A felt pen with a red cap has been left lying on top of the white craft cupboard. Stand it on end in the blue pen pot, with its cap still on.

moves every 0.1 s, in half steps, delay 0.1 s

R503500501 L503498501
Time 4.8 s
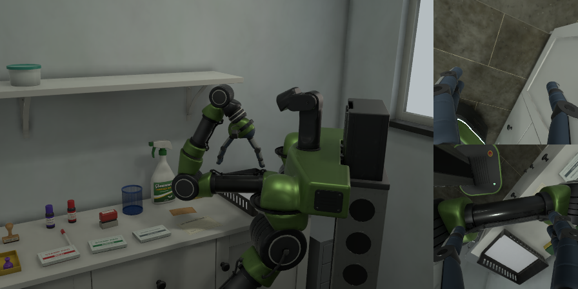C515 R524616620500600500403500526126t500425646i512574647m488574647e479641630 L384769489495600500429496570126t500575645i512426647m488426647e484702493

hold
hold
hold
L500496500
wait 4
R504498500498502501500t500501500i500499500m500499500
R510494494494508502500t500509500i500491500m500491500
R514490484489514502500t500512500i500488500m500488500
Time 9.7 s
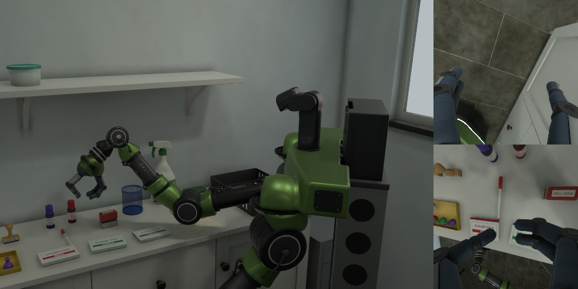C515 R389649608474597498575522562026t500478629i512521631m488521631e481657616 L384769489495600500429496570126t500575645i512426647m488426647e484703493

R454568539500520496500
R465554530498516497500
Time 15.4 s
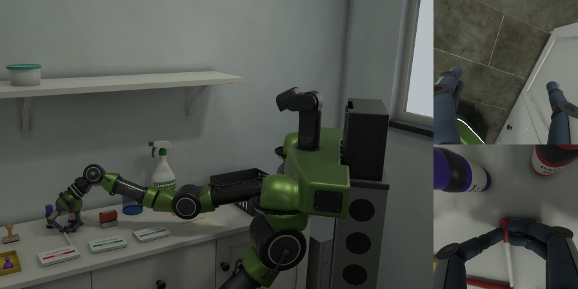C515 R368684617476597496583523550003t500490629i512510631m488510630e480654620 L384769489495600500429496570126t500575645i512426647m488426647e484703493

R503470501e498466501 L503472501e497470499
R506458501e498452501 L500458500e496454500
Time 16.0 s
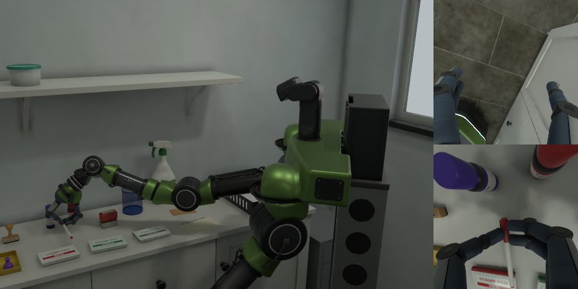C515 R367673617476597496583523550003t500490629i512510631m488510630e480642620 L384759489495600500429496570126t500575645i512426647m488426647e484692493

R504446500t500508496i500492495e498442501 L503446501e496446500
R504448502e498442501 L503448501e496446500
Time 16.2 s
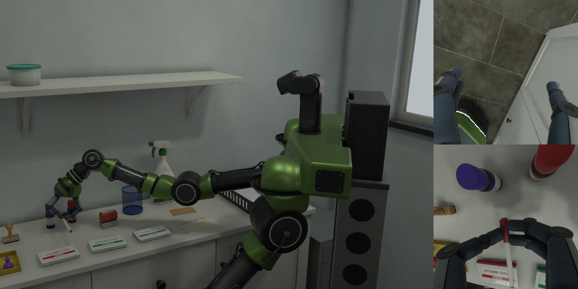C515 R367668617475597496583523550003t500490629i512510631m488510630e480638620 L384754489495600500429496570126t500575645i512426647m488426647e484688493

R504446502e498442501 L501446502e496446500
R504448502e498442501 L503448501e496446500
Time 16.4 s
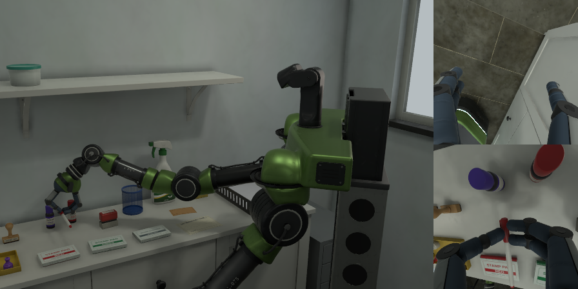C515 R367664617476597496583523550003t500490629i512510631m488510630e480633620 L384749489495600500429496570126t500575645i512426647m488426647e484683493

R504448500e498442501 L503446501e496446500
R504448500e498442501 L503446501e496444500
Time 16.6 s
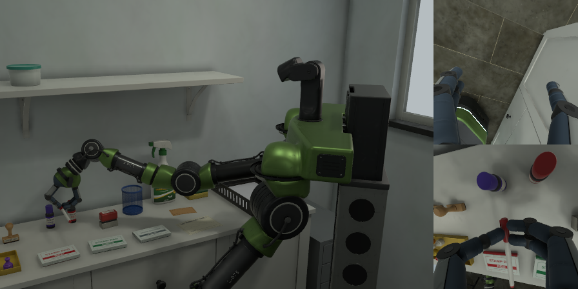C515 R367659617476597496583523550003t500490629i512510631m488510630e480629620 L384745489495600500429496570126t500575645i512426647m488426647e484679493

R504446500e498440501 L500444500e496444500
R504448502e498442501 L501448502e494444499
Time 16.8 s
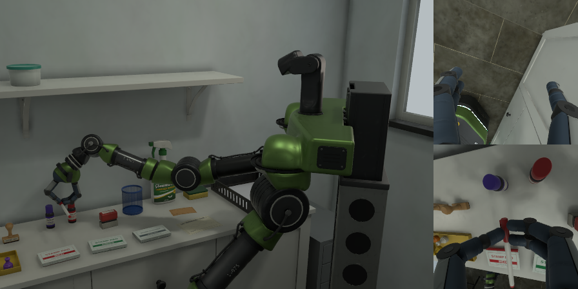C515 R367655617476597496583523550003t500490629i512510631m488510630e480624620 L384740489495600500429496570126t500575645i512426647m488426647e484674493

R504446502e498442501 L501446502e496446500
R504448502e498442501 L503448501e496446500
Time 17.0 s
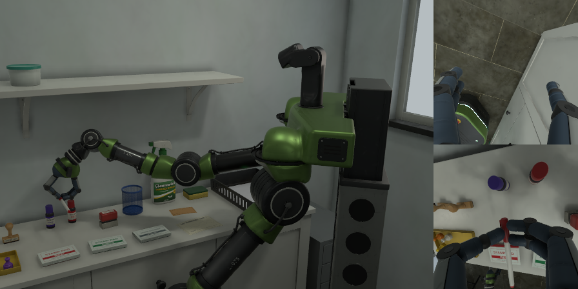C515 R367650617476597496583523550003t500490629i512510631m488510630e480620620 L384736489495600500429496570126t500575645i512426647m488426647e484670493

R506448501e498442501 L503448501e496446500
R506448501e498442501 L503448501e496444500
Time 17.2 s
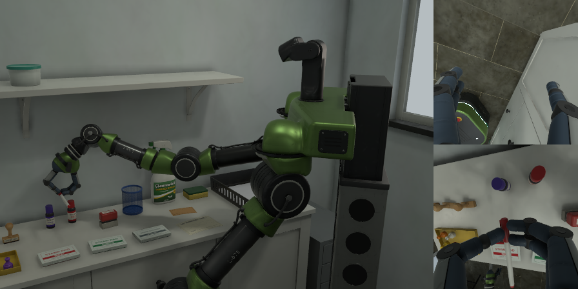C515 R367646617476597496583523550003t500490629i512510631m488510630e480616620 L384731489495600500429496570126t500575645i512426647m488426647e484665493

R504448500e498440501 L503446501e496444500
R503448501e498440501 L501448502e496444500
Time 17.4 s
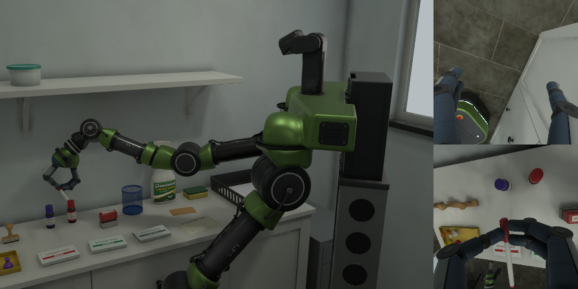C515 R367642617476597496583523550003t500490629i512510631m488510630e480613620 L384728489495600500429496570126t500575645i512426647m488426647e484663493

R503456501e498444501 L503454501e494444499
R504466502e500454500 L501466502e493450500
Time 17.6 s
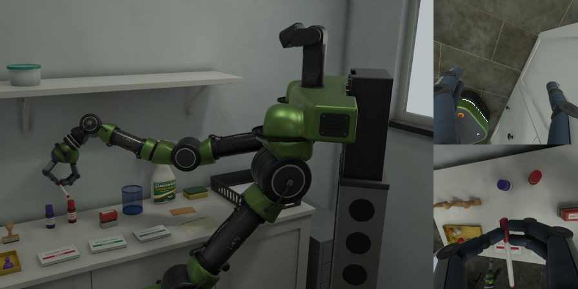C515 R367637617476597496583523550003t500490629i512510631m488510630e480607620 L384723489495600500429496570126t500575645i512426647m488426647e484656493

R506480501 L503478501e494468499
hold
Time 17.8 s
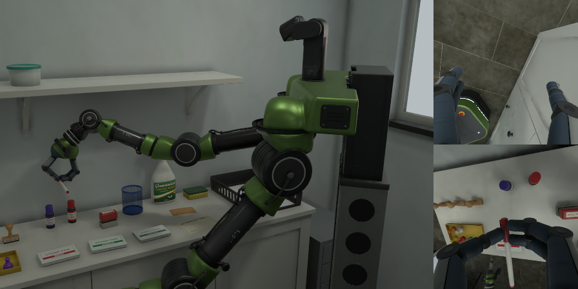C515 R367634617476597496583523550003t500490629i512510631m488510630e480604620 L384720489495600500429496570126t500575645i512426647m488426647e484653493

hold
hold
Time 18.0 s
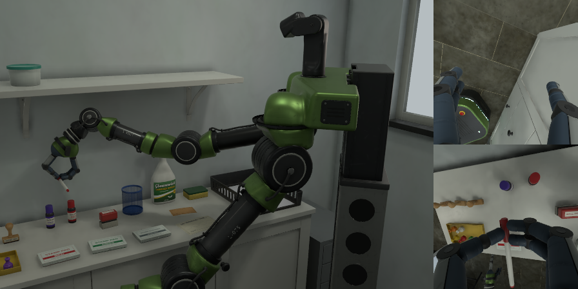C515 R368634617476597496583523550003t500490629i512510631m488510630e480604620 L384720489495600500429496570126t500575645i512426647m488426647e484653493

R513502501505498504500
R523506502511496510500
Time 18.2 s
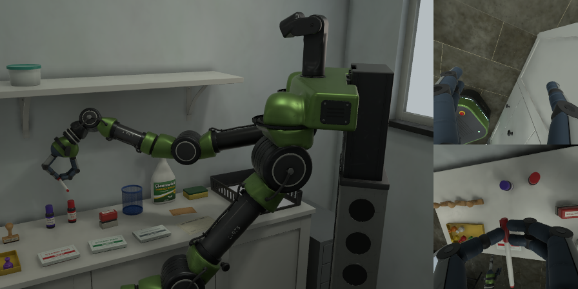C515 R367634617476597496583523550003t500490629i512510631m488510630e480605620 L384720489495600500429496570126t500575645i512426647m488426647e484653493

R537512505519494514500
R544510512522494519500
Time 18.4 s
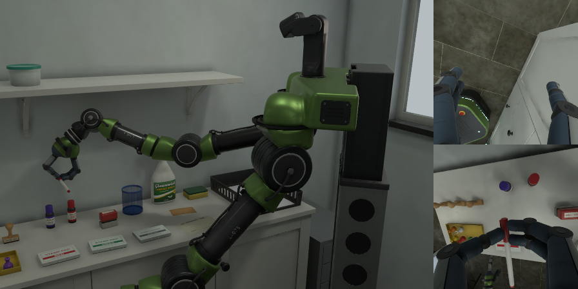C515 R369635617472596500582524552003t500490629i512510631m488510630e483613619 L384720489495600500429496570126t500575645i512426647m488426647e484653493

R551506524527492523500
R553500535528492525500
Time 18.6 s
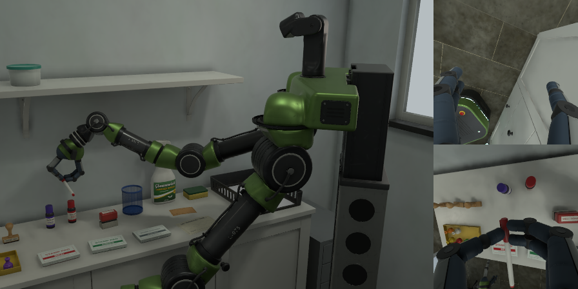C515 R373636618467594506579525556003t500490629i512510631m488510630e487622618 L384720489495600500429496570126t500575645i512426647m488426647e484653493

R556492547531490525500
R556486557533490526500
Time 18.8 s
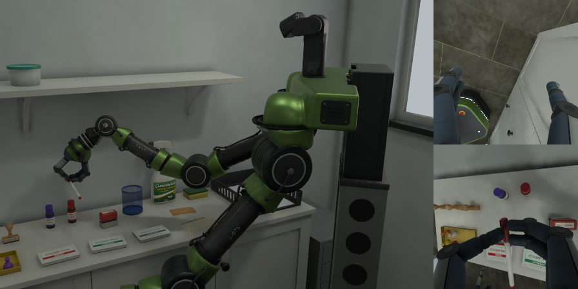C515 R376636621461591511577526559003t500490629i512510631m488510630e489627618 L384720489495600500429496570126t500575645i512426647m488426647e484653493

R557480566535490525500 L501498502
R555476571535492525500
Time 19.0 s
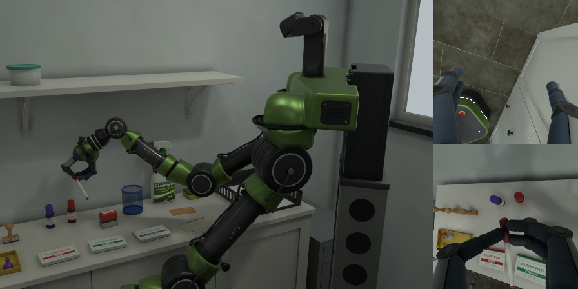C515 R382634627451585520572525565003t500490629i512510631m488510630e497637619 L384719489495600500429496570126t500575645i512426647m488426647e484653493

R555472574535492525500
R555470574535494525500
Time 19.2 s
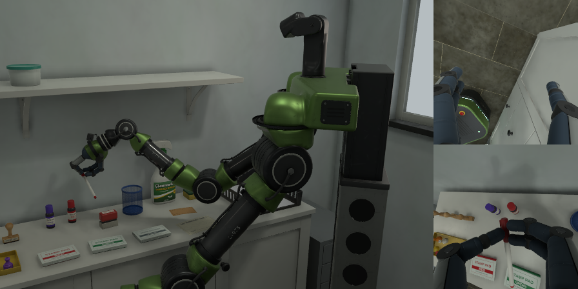C515 R386632633444578528568524569003t500490629i512510631m488510630e501643621 L384720489495600500429496570126t500575645i512426647m488426647e484653493

R554468572537496524500
R552468574537498524500
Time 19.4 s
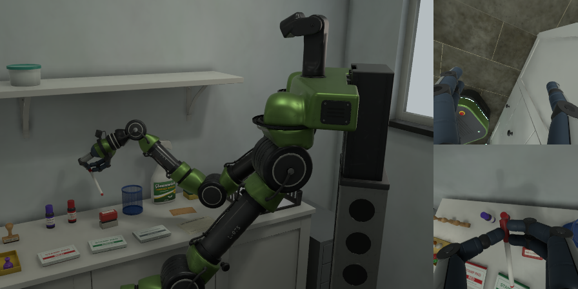C515 R390630638439573533565522573003t500490629i512510631m488510630e504645622 L384720489495600500429496570126t500575645i512426647m488426647e484653493

R551470572537498524500
R553472571536498522500
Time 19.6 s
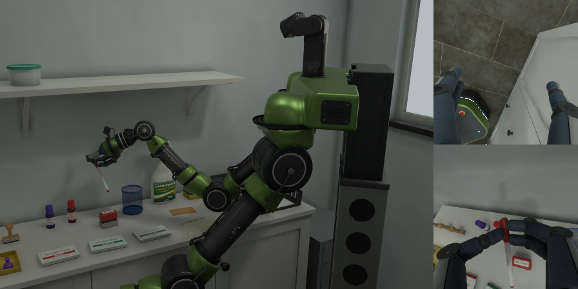C515 R394627645434564540563518575003t500490629i512510631m488510630e508649623 L384720489495600500429496570126t500575645i512426647m488426647e484653493

R552474569537498521500
R553478571538500523500
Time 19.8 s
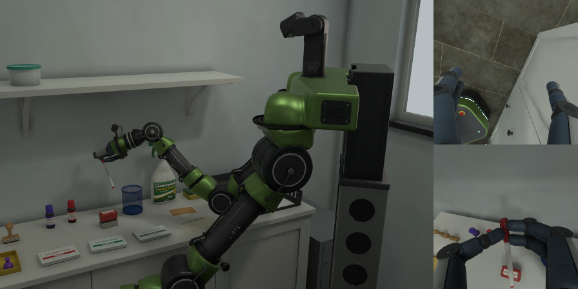C515 R399624652429552547561513578003t500490629i512510631m488510630e515654625 L384720489495600500429496570126t500575645i512426647m488426647e484653493

R550486567537500521500
R550496563536500522500
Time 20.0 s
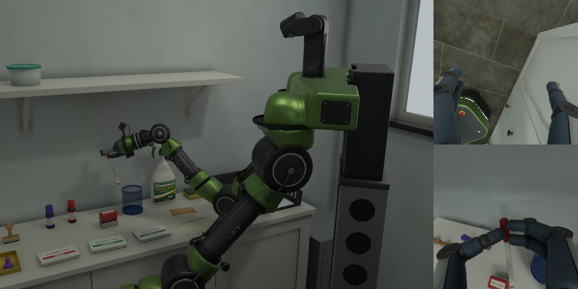C515 R402622657426544551560509579003t500490629i512510631m488510630e517656625 L384720489495600500429496570126t500575645i512426647m488426647e484653493

R546504556532500520500
R540512551528502518500
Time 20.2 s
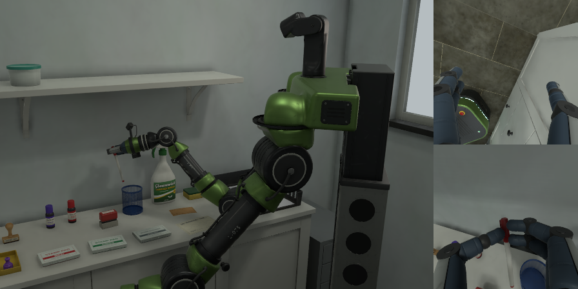C515 R408621664423530556560503580003t500490629i512510631m488510630e526661626 L384720489495600500429496570126t500575645i512426647m488426647e484653493

R533518540523502514500
R526520533518502510500
